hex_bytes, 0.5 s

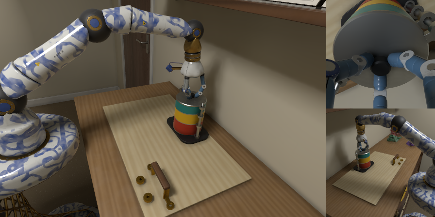R 140 393 725, 11 99 -2, 61 -5 79, 21, tips 0 -18 146, 16 10 146, -16 8 147. Base. Camera 589, 3 54 84, 100 -5 0

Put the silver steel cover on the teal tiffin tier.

7BE7977157D07F3892D4C80078A83088C85984076186A842800800800
